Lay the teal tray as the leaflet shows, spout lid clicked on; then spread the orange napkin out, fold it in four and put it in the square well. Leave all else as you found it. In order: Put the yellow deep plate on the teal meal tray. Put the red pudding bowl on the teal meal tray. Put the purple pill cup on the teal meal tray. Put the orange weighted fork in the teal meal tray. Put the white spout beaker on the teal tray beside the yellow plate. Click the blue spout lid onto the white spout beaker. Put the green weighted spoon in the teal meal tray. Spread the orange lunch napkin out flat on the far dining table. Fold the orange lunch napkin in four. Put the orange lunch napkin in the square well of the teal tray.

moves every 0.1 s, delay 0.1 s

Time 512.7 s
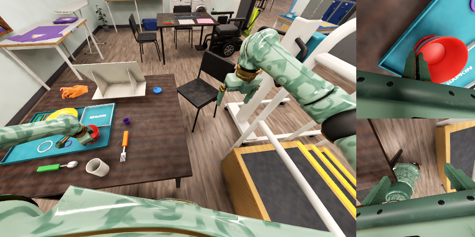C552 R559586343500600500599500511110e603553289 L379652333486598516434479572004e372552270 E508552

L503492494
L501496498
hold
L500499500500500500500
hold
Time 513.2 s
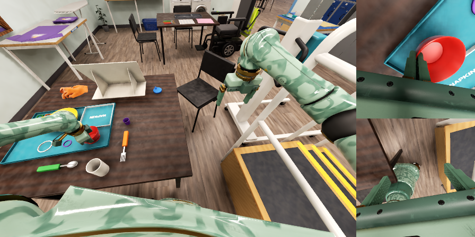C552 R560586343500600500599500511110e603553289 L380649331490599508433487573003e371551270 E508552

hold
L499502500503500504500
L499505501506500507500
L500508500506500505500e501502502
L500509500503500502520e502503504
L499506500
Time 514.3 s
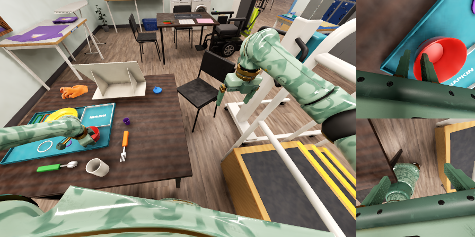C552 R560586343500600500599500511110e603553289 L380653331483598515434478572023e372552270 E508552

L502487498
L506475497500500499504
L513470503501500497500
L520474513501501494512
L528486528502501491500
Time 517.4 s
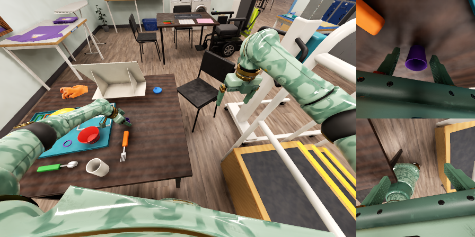C552 R560586343500600500599500511110e603553289 L419659371525594523432500573058e399572295 E508552

L500499500
L500499500500500500497
hold
L500499499500500500497
hold
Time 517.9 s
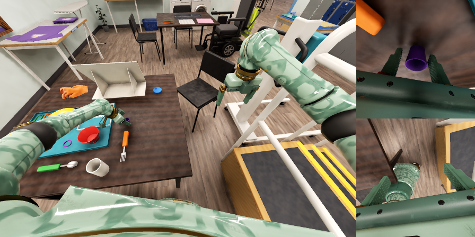C552 R560586343500600500599500511110e603553289 L419659371525594523432500573053e399572295 E508552

L500500499500500500497
L500500500
L500500500500500500497
hold
L500499500500500500497
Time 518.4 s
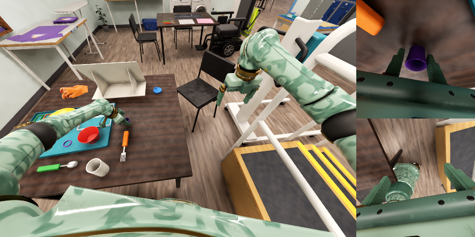C552 R560586343500600500599500511110e603553289 L419659371525594523432500573044e399572295 E508552

hold
L500499500500500500497
hold
L500500499500500500497
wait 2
E509497
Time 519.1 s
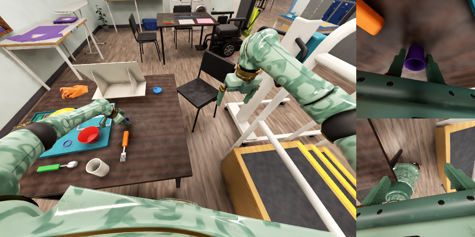C552 R560586343500600500599500511110e603553289 L419659371525594523432500573039e399572295 E508552

E533489
E566477
E596467
E610461
E605463
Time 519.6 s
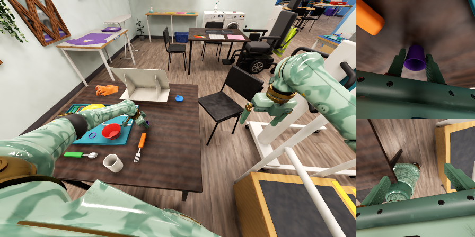C547 R587587323500600500599500484110e614554259 L458661386531594516454500589039e419574318 E524547

E578472
hold
hold
hold
hold
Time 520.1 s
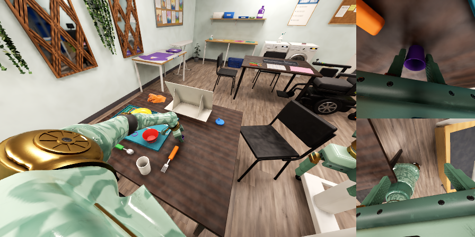C540 R611590289500600500588500453110e616557219 L511663391534594505485500599039e451576339 E543540

hold
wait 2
L500487500
L498475501500498500500
L487469504501490500500
L475472504500480500500
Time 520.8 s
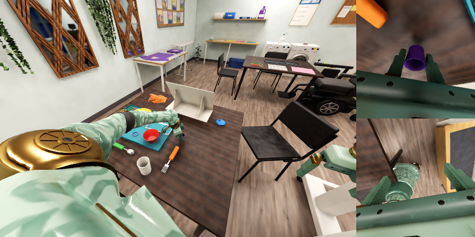C540 R612590288500600500588500453110e616557219 L509655391533594507480500598039e445571341 E543540

L465476506500472500500
L460478507499467500500
L458482507499465499500
L457484508500465499500
L456488508500466500500
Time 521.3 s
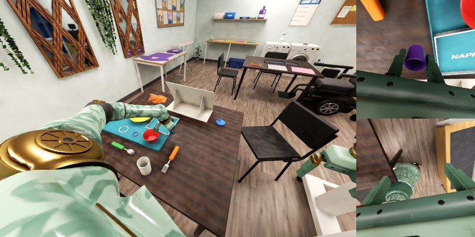C540 R612590288500600500588500453110e616557219 L489645395525594524431500572039e427560339 E543540

L454490508500465500500
L454494507499465500500
L454496507500466500500
L452499507500465500500
L452501506500465499500
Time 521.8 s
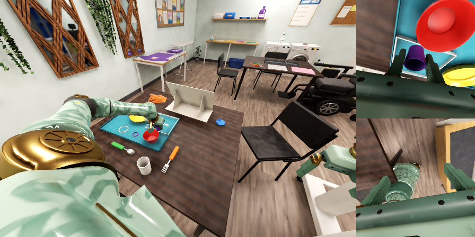C540 R612590288500600500588500453110e616557219 L465642399506594534402500518039e417554336 E543540

L452503506500465499500
L453504505500466500500
L453507504500465500500
L454509504500465500500
L454512504500465500500
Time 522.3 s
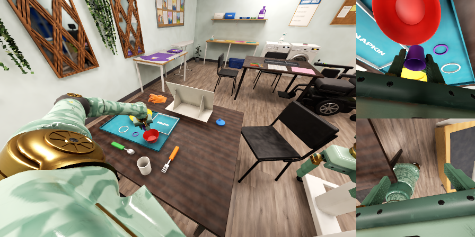C540 R612590288500600500588500453110e616557219 L440645402485594531410501457039e415553335 E543540

L456513503500467500500
L462512502500471500500
L468510502500475500500
L481506501500485500500e507504504
hold
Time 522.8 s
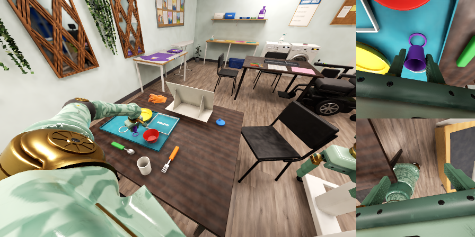C540 R612590288500600500588500453110e616557219 L423650404473594521439500421039e418557335 E543540

hold
hold
L499510500500500500500
L499520501
L500521501
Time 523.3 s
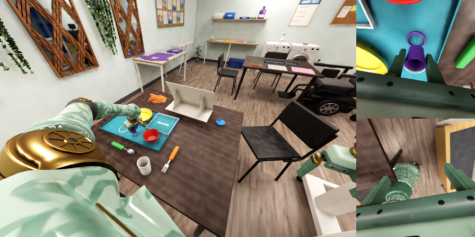C540 R612589288500600500588500453110e616556219 L422654404473594521440501420039e421560336 E543540

L500516501
L500513500500500500500
L500512499500500500515
L500507499
hold
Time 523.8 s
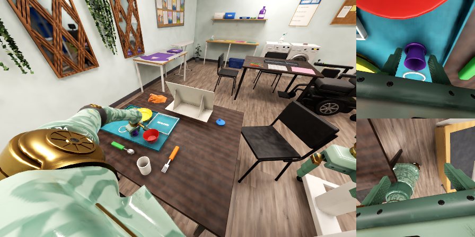C540 R611589288500600500588500453110e616556219 L422661404473594521440500420054e425565337 E543540

hold
hold
L500500500
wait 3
L504487497
L508475495499501500500
L511470492498506501500
